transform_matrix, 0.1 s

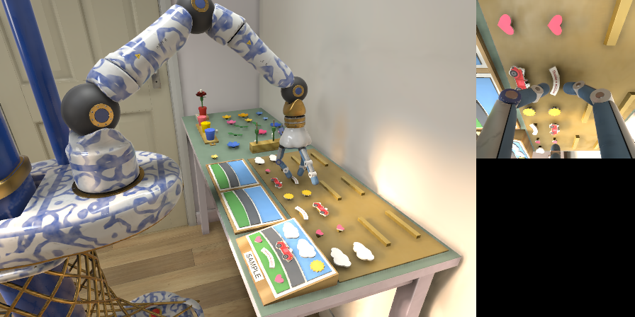R 571 32 34, 1 -15 -99, 87 -49 8, 86, tips 0 -19 147, 19 11 147, -97 56 127. Base. Camera 191 -660 470, 25 86 -44, 96 -29 -3
matrix: 0.499 0.866 0.008 0.571 0.857 -0.492 -0.153 0.032 -0.129 0.084 -0.988 0.034; gripper: 0.086; thumb: 0.000 -0.019 0.147; index: 0.019 0.011 0.147; middle: -0.097 0.056 0.127
base: 0.000 0.000 0.000

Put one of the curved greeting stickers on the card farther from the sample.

gripper: 0.084; index: 0.016 0.010 0.147
